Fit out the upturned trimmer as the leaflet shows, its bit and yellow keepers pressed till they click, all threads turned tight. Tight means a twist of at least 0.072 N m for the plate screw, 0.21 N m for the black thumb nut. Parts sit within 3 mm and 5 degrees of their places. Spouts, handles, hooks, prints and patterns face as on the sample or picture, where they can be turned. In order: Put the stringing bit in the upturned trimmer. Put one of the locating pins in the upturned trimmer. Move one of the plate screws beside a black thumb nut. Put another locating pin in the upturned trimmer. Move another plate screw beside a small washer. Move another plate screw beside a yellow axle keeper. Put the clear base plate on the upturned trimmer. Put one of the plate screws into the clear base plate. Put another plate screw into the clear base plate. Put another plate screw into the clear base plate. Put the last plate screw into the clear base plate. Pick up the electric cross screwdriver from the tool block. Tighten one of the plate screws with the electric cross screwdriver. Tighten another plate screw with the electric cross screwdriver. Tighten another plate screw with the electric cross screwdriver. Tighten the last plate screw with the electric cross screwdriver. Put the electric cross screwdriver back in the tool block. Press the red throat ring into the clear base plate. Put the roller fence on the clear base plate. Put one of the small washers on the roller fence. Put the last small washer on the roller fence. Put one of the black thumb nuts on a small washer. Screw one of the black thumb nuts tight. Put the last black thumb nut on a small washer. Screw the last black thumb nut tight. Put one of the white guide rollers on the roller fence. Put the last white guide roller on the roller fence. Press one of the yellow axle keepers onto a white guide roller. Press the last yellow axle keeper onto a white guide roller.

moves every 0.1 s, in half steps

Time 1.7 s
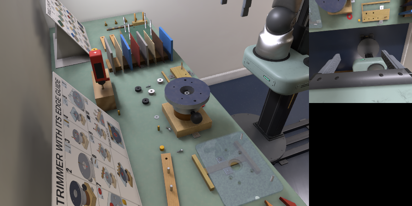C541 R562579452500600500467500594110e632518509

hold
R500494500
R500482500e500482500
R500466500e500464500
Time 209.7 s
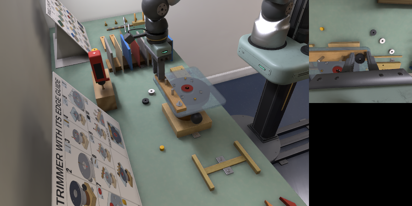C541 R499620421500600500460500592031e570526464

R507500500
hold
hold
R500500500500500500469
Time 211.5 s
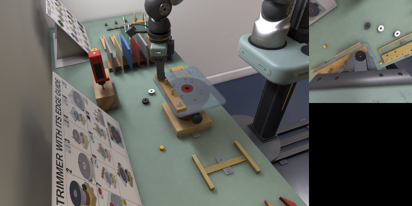C541 R500620421500600500510500599025e573526461

R500500500500518500500
R500500500500530500500
R500500500500540500500
R500500500500534500500
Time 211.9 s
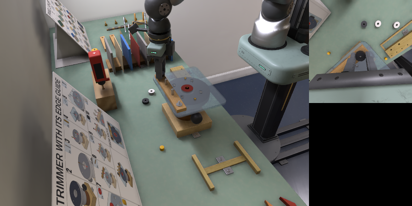C541 R500620421500600500534500594025e573526460

R500500500500522500500
R500500500500516500500
R500500500500516500500
R500500500500516500500
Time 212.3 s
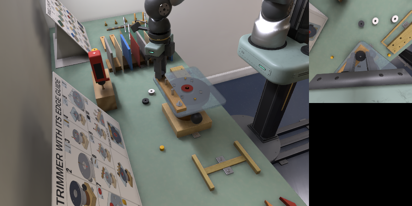C541 R500620421500600500546500589025e574527459

R500500500500518500500
R500500500500530500500
R500500500500540500500
R500500500500534500500
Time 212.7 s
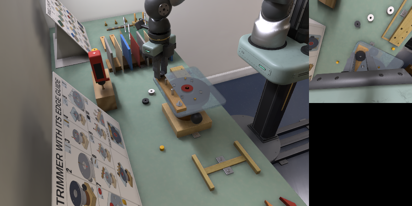C541 R500620421500600500566500575025e575527458

R500500500500522500500
R500500500500518500500
R500500500500516500500
R500500500500516500500
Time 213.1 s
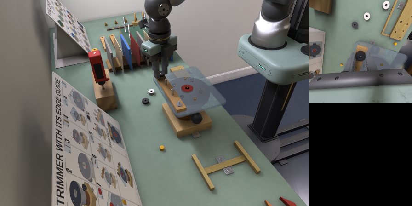C541 R500620421500600500576500565025e575527457

R500500500500518500500
R500500500500530500500
R500500500500540500500
R500500500500534500500
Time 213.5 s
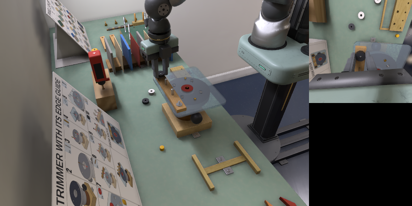C541 R500620421500600500589500545025e576528455

R500500500500522500500
R500500500500518500500
R500500500500516500500
R500500500500516500500
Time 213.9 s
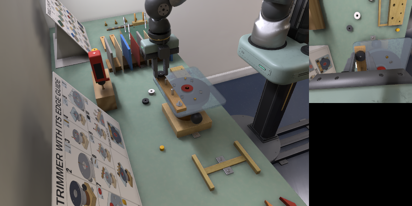C541 R500620421500600500595500532025e577528454

R500500500501516498500
R500500500501516498500
R500500500500516500500
R500500500500516500500
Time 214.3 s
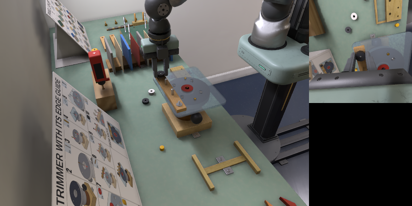C541 R500620421500600500598500520025e577528453

R500500500500516500500
R500500500500516500500
R500500500500520500500
R500500500500532500500
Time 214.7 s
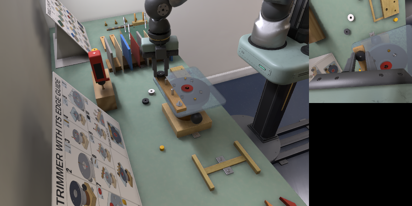C541 R500620421500600500600500506025e578529452

R500500500500494500500
hold
hold
hold
hold
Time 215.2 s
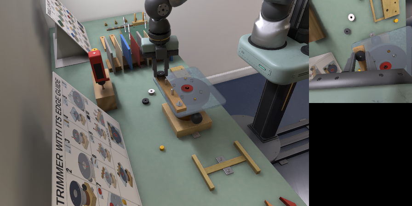C541 R500620421500600500599500511025e578528453

R500500500500506500500
R500500500500512500500
hold
hold
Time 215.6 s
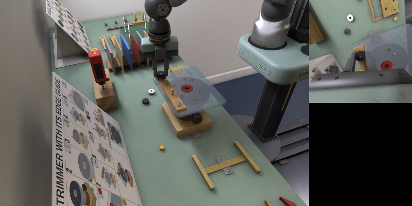C541 R500620421500600500600500506025e578529452

R500500500500502500510
hold
hold
hold
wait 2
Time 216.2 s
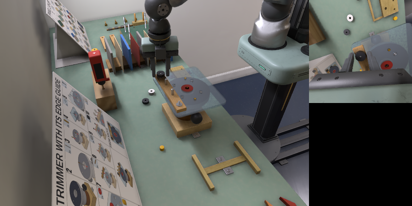C541 R500620421500600500600500505035e578529452

R500488500
R499476502
R490470507500498500500
R475474516498494499500
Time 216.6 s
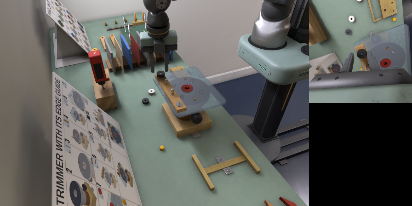C541 R498615422500600500600500507035e578528453

R456494532497486498500
R440520542492480497500
R441552541491476496500
R456574532491474498500
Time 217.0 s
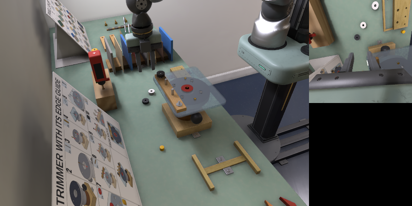C541 R486622430503600495597498523035e568532458

R473588519491474498500
R484592511491474498500
R492592504493476500500
R500584500493478500500
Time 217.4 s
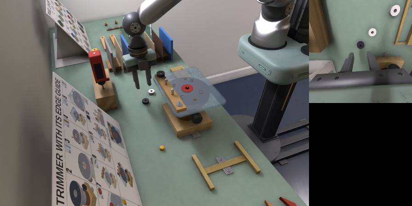C541 R483642432506599490591499541035e558541459

R502568501494486501500
R500552500497494500500
R501532498
R501516498
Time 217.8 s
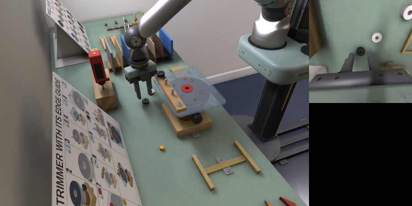C541 R483653432506599488589500546035e554546459

R501506498
hold
hold
hold
R501514498
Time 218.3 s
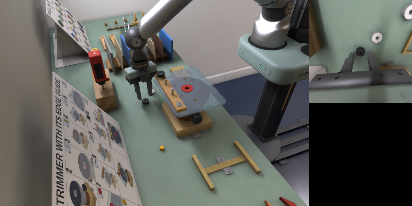C541 R484653432506599488589500545035e553546459

R501530498
R501528498
R501516498
R501506498
